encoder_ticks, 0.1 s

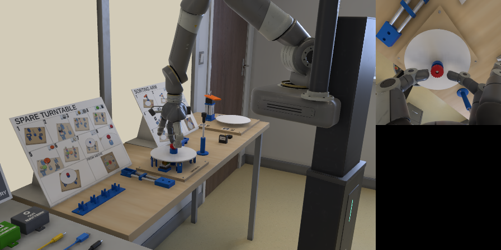R joints -49 47 -32 119 44 33 2, 482 163 897, 0 0 -100, 84 -55 0, 38, tips 0 -32 158, 30 125 157, 0 29 160, -30 124 157. Torso joints 884. Base. Camera -430 1189 1356, 61 -75 -27, -77 -64 3
1490,2588,1688,3403,2551,2428,2069,38,0,-32,158,30,125,157,0,29,160,-30,124,157,884,0,0,2048

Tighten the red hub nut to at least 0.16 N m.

1562,2562,1768,3399,2456,2386,1848,38,0,-32,158,30,125,157,0,29,160,-30,124,158,884,0,0,2048
